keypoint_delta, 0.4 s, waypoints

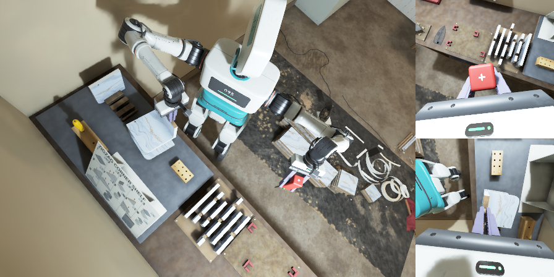R 10 991 440, 0 100 -1, -82 0 -58, 6. L 518 945 142, -14 90 -41, -95 0 33, 42. Base. Camera 1317, 17 93 33, 98 -18 0

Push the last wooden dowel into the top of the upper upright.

R498506501514499510489499493 L499499500510500497491500503 B500500500
